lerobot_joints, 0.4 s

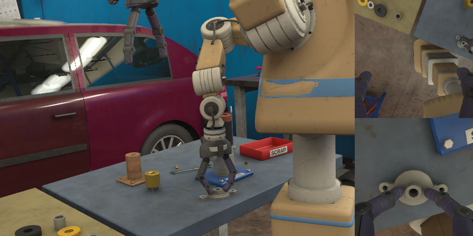R joints 88 -8 -125 97 -55 -7 -30, 276 -55 24, -1 0 -100, -72 -69 0, 31, tips 0 -24 146, 0 23 146. L joints 159 28 -123 115 -71 54 -102, 301 241 426, 0 0 -100, 0 -100 0, 126, tips 0 75 146, 0 -74 147. Torso joints 562. Base. Camera -158 1050 470, 43 -88 -19, -90 -43 -7
{"right_j1.pos": 87.9, "right_j2.pos": -7.8, "right_j3.pos": -125.4, "right_j4.pos": 97.3, "right_j5.pos": -55.1, "right_j6.pos": -6.7, "right_j7.pos": -30.0, "right_grip.pos": 25, "right_thumb_x.pos": 0.0, "right_thumb_y.pos": -24.3, "right_thumb_z.pos": 145.8, "right_index_x.pos": 0.0, "right_index_y.pos": 23.2, "right_index_z.pos": 145.8, "left_j1.pos": 158.8, "left_j2.pos": 28.4, "left_j3.pos": -122.5, "left_j4.pos": 115.0, "left_j5.pos": -71.1, "left_j6.pos": 54.4, "left_j7.pos": -101.6, "left_grip.pos": 100, "left_thumb_x.pos": 0.0, "left_thumb_y.pos": 74.6, "left_thumb_z.pos": 146.0, "left_index_x.pos": 0.0, "left_index_y.pos": -74.1, "left_index_z.pos": 146.5, "t1.pos": 561.5, "forward.pos": 0.0, "left.pos": 0.0, "turn_left.pos": 0.0}

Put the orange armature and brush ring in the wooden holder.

{"right_j1.pos": 94.3, "right_j2.pos": -4.7, "right_j3.pos": -119.9, "right_j4.pos": 105.0, "right_j5.pos": -59.5, "right_j6.pos": -3.8, "right_j7.pos": -22.7, "right_grip.pos": 62, "right_thumb_x.pos": 0.0, "right_thumb_y.pos": -47.6, "right_thumb_z.pos": 146.0, "right_index_x.pos": 0.0, "right_index_y.pos": 46.2, "right_index_z.pos": 146.8, "left_j1.pos": 158.8, "left_j2.pos": 28.4, "left_j3.pos": -122.5, "left_j4.pos": 115.1, "left_j5.pos": -71.1, "left_j6.pos": 54.4, "left_j7.pos": -101.6, "left_grip.pos": 100, "left_thumb_x.pos": 0.0, "left_thumb_y.pos": 74.6, "left_thumb_z.pos": 146.0, "left_index_x.pos": 0.0, "left_index_y.pos": -74.1, "left_index_z.pos": 146.5, "t1.pos": 561.6, "forward.pos": 0.2, "left.pos": -0.1, "turn_left.pos": 0.0}
